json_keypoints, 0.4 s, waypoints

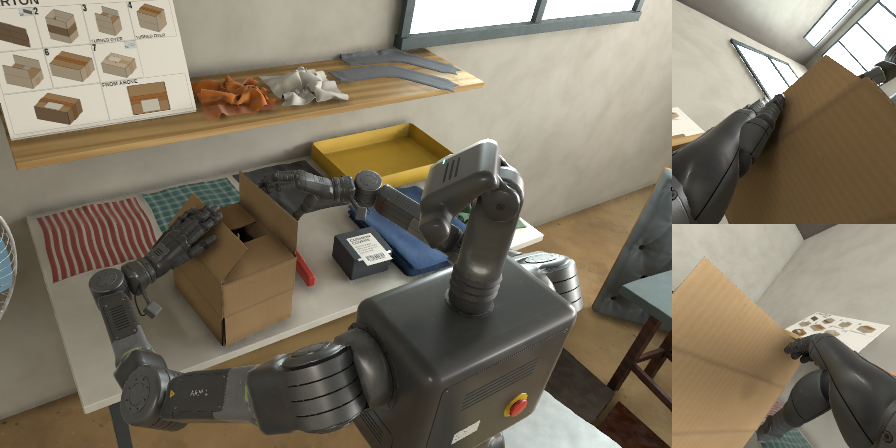R 621 -18 1017, 30 73 -62, 23 57 79, 96, tips 14 -12 123, 21 106 124, 4 106 126, -12 107 122, -28 104 102. L 581 177 969, 22 -83 -50, -13 49 -86, 30, tips 56 -104 74, 27 -144 96, 4 -153 102, -18 -144 99, -40 -123 85. Base. Camera -358 508 1805, 65 -47 -60, -52 -85 10
{"right": {"points": [585.1, -105.4, 1091.0, 607.5, -51.0, 971.4, 634.5, 15.1, 1062.7], "thumb": [14.5, -12.3, 122.9], "index": [21.2, 106.2, 123.9], "middle": [4.0, 106.0, 125.8], "ring": [-12.3, 106.7, 121.5], "little": [-27.8, 104.3, 102.2]}, "left": {"points": [553.7, 276.9, 1028.9, 577.4, 188.8, 947.1, 583.9, 164.6, 990.2], "thumb": [56.0, -103.7, 74.3], "index": [26.9, -144.0, 96.4], "middle": [3.9, -153.1, 101.7], "ring": [-17.6, -143.8, 99.2], "little": [-40.1, -123.1, 84.7]}, "base": [0.0, 0.0, 0.000]}

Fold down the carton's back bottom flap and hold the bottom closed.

{"right": {"points": [585.2, -106.5, 1091.7, 607.5, -52.3, 972.0, 634.6, 13.9, 1063.4], "thumb": [14.7, -12.1, 123.0], "index": [21.1, 106.0, 124.0], "ring": [-12.4, 106.7, 121.5], "little": [-28.6, 104.6, 102.0]}, "left": {"points": [554.1, 276.1, 1027.8, 577.5, 188.3, 945.8, 584.0, 164.3, 987.9], "thumb": [56.7, -103.4, 74.4], "index": [26.9, -141.8, 99.0], "middle": [3.8, -153.2, 101.6], "ring": [-17.6, -143.4, 97.7], "little": [-40.0, -123.0, 84.8]}, "base": [-0.1, -0.2, 0.000]}
